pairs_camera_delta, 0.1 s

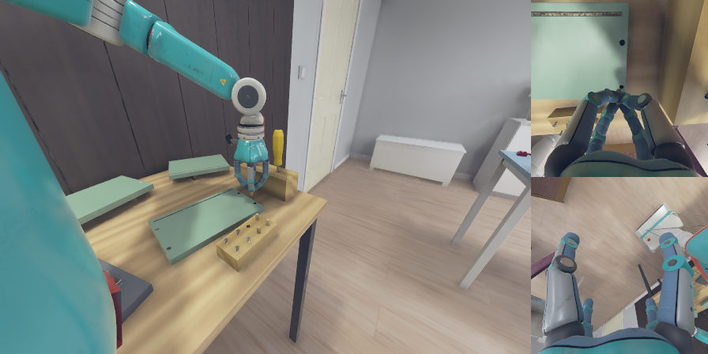R 483 -99 -336, 0 90 43, -70 -31 65, 126, tips 0 -73 123, 72 0 123, 0 72 123, -72 0 123. L -35 23 470, -1 90 44, 1 -44 90, 2, tips 0 6 123, 9 0 122, 0 -9 123, -7 0 122. Base. Head 46 26. Camera 294, 0 -90 -43

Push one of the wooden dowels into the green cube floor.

R: position x=+0 y=+0 z=+0 index index_x=+0 index_y=+0 index_z=+0 ring ring_x=+0 ring_y=+0 ring_z=+0 | L: position x=-2 y=+1 z=+1 grip=-2 thumb thumb_x=+1 thumb_y=-11 thumb_z=-7 index index_x=-18 index_y=-2 index_z=-12 middle middle_x=+1 middle_y=+19 middle_z=-13 ring ring_x=+15 ring_y=-2 ring_z=-9 | base forward=+0 left=+0 turn_left=+0.0 | head pan=-0.1 tilt=+0.0
